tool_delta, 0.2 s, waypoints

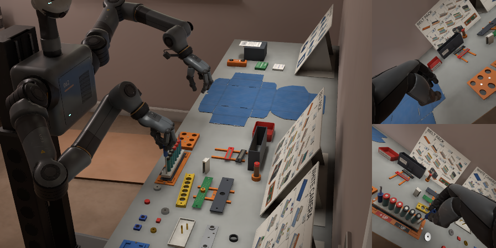R -91 810 1375, 7 100 6, 96 -6 -27, 4, tips 16 34 123, 24 55 125, 6 54 124, -14 42 57. L 30 778 1755, 1 100 -1, -93 1 36, 20, tips 17 -28 124, 25 -65 125, 6 -65 125, -13 -40 67. Base. Camera 1789, -1 47 88, 100 3 0

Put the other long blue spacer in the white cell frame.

R498499517500500500496t502513496i499490496m500496498r500500500 L500500500500500500501t500500500i500500500m500499500r500500500 B500500500
